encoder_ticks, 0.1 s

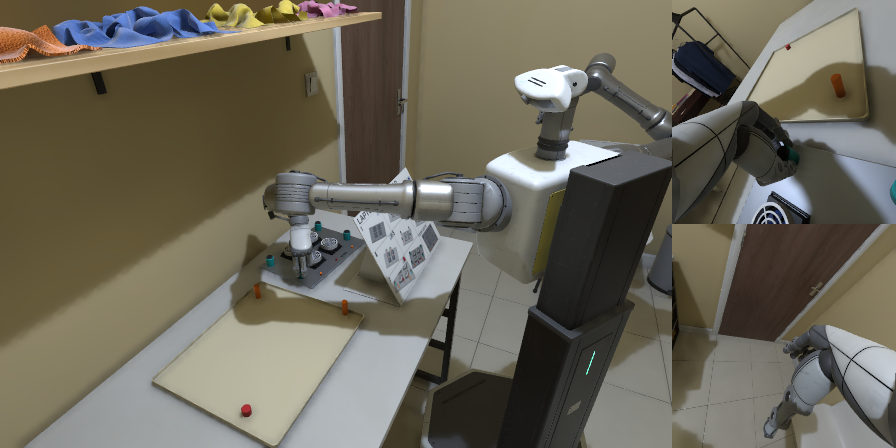R joints -15 85 52 128 91 -91 31, 427 -522 362, 0 0 -100, 100 0 0, 104, tips 9 -10 133, 25 112 135, 7 113 135, -11 113 131. L joints 71 74 -95 76 -80 98 -3, 496 495 38, 0 0 -100, 96 -29 0, 19, tips 16 -32 134, 25 -67 135, 6 -68 134, -11 -44 67. Torso joints 662. Base. Camera -539 856 819, 78 -38 -49, -46 -89 -5
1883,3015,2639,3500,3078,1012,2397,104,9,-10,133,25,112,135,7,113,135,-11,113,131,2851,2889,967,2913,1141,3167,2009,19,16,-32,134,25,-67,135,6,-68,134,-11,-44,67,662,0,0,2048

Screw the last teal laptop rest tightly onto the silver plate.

1884,3016,2640,3499,3080,1010,2397,104,9,-10,133,25,112,135,7,113,135,-11,113,131,2902,2903,922,3024,1003,3133,1844,4,17,-48,129,24,-60,133,6,-62,132,-11,-44,64,661,0,0,2048
